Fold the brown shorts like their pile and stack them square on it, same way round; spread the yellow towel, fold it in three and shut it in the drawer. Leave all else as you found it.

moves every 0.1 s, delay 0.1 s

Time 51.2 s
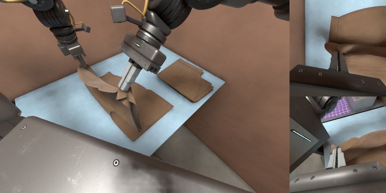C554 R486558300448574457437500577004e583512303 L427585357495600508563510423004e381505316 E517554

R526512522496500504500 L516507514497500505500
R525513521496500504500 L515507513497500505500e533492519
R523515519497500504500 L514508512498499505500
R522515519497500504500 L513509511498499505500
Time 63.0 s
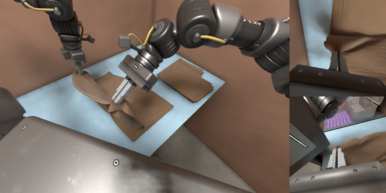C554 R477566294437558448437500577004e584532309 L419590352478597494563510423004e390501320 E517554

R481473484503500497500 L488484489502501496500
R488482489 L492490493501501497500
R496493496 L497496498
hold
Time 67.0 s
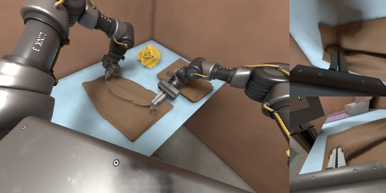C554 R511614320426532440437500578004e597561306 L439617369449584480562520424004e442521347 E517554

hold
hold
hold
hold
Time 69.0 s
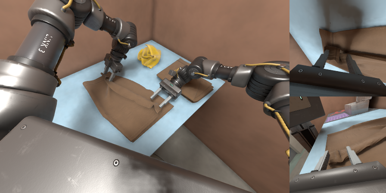C554 R513614322427532440437500577055e597560306 L442617372449584480562520424055e446523347 E517554

R505495504501500499500 L503495502501500499500
R509490508502500498500 L507489504
R512487510503500497500 L510485505502501498500
R512487510503500496500 L511485505502501498500
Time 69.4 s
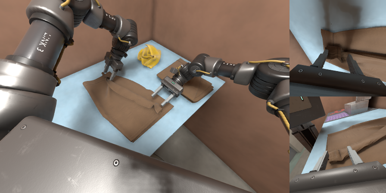C554 R516611324427534441437500577060e598557306 L444615373450584481562520425061e446521347 E517554

R512487510502500496500 L510486504502501498500
R512487510502500497500 L510486505501500498500
R512487510503500497500 L510486505501500497500
R512487510503500497500 L511485505502501497500
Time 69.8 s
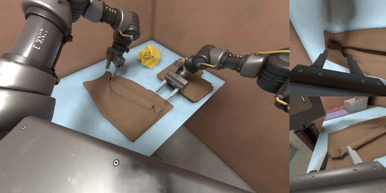C554 R521606328429540442437500578060e598550307 L448609375452586483562520424061e448517345 E517554

R512487510503500497500 L510485505502501498500e507487494
R511487509502500497500 L509486505502501498500e509487494
R508491506 L506492503501500499500e506492496
R503497502501500499500 L502497501
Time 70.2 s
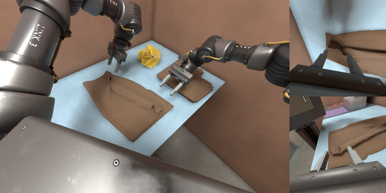C554 R526600333431545444437500578060e597542306 L452603377455588486562520424061e450512343 E517554

hold
hold
hold
hold
R503498498501500499500 L505501486501499496500
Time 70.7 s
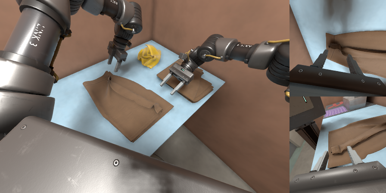C554 R526601332431545444437500578060e598541306 L452603377455588486562520424061e451512343 E517554

R506497497501499498500 L510503473503499493510
R508496497502500497500 L511502466504498491500
R507496496502500497500 L511502466504498490519
R508496497502500497500 L512503466503498490500
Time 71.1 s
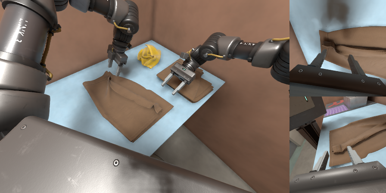C554 R528600332432548444437500577060e599539305 L455604369462592488565517426071e441509342 E517554

R508496497502500497500 L513503467503498490510e470495495
R508496497503500497500 L513503467503497491500e474495494
R508496497503500497500 L513502466503497490510
R508496496502500497500 L512502466503498490500
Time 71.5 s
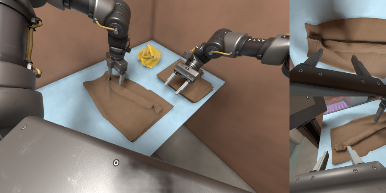C554 R531598330434553446437500578060e602535303 L460605355475597492569512429090e428507340 E517554

R508496497502500497500 L512503467503498490500
R507496497502500498500 L512503467502498491500
R508496497502500498500 L513503467502498491500
R508496497502500497500 L512502467503498491500
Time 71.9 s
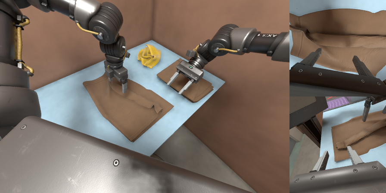C554 R534596329436557448437500578060e604531302 L465606342488599496572506431100e419507339 E517554

R508496497502500497500 L511504468503498491500
R507495497503500497500 L510511477502499493500e502505503
R507496497502500497500 L509519487501500496500
R508496498502499497500 L508523494501500498500
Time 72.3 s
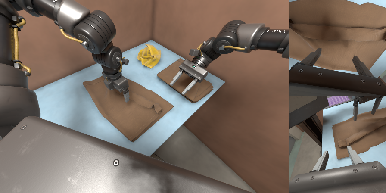C554 R537595328438561450437500578060e606528300 L470609330500600500574500433100e417509339 E517554

R509497498502499498500 L507522495501500499500
R508496497502500498500 L505520495501500499500
R507496496502500497500 L504517495501500499500
R508496496503500497500 L504514496501500499500
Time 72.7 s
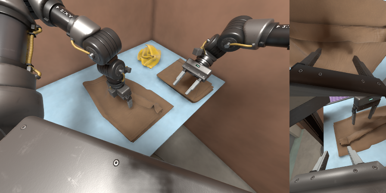C554 R540593327441564451437500577060e608524297 L472618327502600502574500433100e423515343 E517554

R508496497502500497500 L504512497501500499500
R508496498502500497500 L503509498
R507496497502500497500 L502506498500500499500
hold
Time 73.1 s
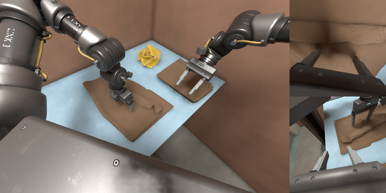C554 R544592326444568454437500577060e609520295 L474623326503600503574500433100e426520345 E517554

hold
hold
hold
L504500504
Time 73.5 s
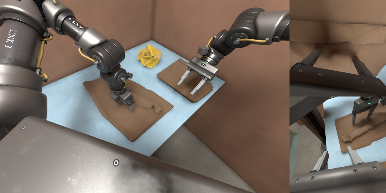C554 R545591325445570454437500578060e610519295 L474623325504600503574499433100e426520346 E517554

L508500508
L511500511
L511500510
L510500510
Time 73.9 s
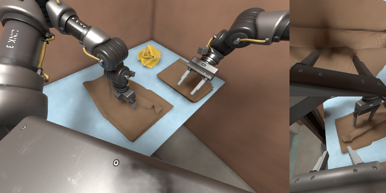C554 R545591325445570454437500578060e610519295 L478624329504600503574499433100e428521346 E517554

L510500510
L510500510
L511500510e509497500
L511499511
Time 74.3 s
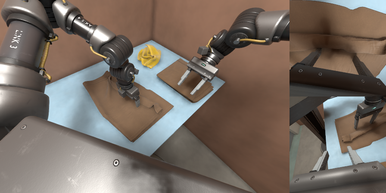C554 R545591325445570454437500578060e610519295 L481624333504600503574499433100e430521347 E517554

L511499511
L510500510
L510500510
L510500510
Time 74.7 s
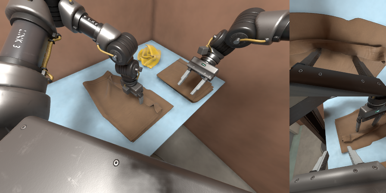C554 R545591325445570454437500577060e610519295 L486624337504600503574499433100e433521347 E517554

L510500510
L506500506
hold
hold
